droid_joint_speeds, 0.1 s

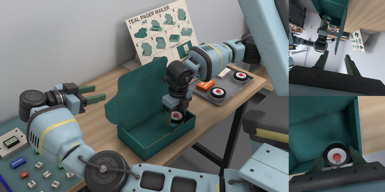R joints 111 14 -96 88 -90 85 -100, 491 -20 65, 0 -1 -100, -10 -100 1, 69. L joints 102 35 -63 41 145 -94 98, 624 234 254, -9 -96 -25, 100 -9 -2, 50. Torso joints 450. Base. Camera 1 658 824, 55 -56 -62, -71 -70 1

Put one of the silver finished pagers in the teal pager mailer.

[-0.17, -0.03, -0.10, -0.07, -0.16, -0.15, -0.01, 0.43, 0.00, 0.00, 0.00, 0.00, 0.00, 0.00, 0.00, 0.54, 0.000, 0.000, 0.000, 0.00]
